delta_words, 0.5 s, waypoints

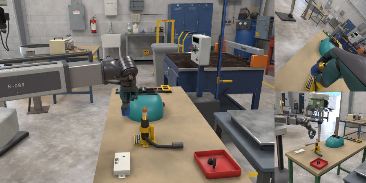R -54 386 988, 0 100 0, 0 0 100, 28, tips 15 26 121, 24 69 123, 6 69 122, -8 28 66, -17 31 57. Camera 553, 0 30 95, 100 1 0

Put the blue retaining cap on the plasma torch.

R right 81 up 43 away 13 cw 1 close 14t503522493i498488497m500491497r500500498l501500500
